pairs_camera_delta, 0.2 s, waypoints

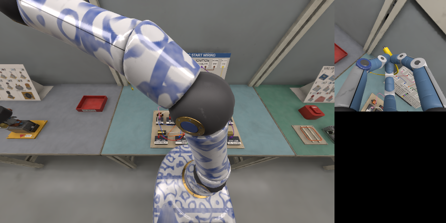R -286 -310 385, -22 -52 82, 96 -27 9, 0, tips 0 -8 147, 7 4 144, -8 2 144. Base. Head 0 55. Camera 770, 0 -57 -82

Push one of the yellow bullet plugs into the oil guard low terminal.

position x=+0 y=-1 z=+0 rotation rx=+0.2 ry=+0.0 rz=+0.0 grip=-1 thumb thumb_x=+0 thumb_y=+3 thumb_z=-1 index index_x=-12 index_y=-4 index_z=-8 middle middle_x=+11 middle_y=-2 middle_z=-6 | base forward=+0 left=+0 turn_left=+0.0
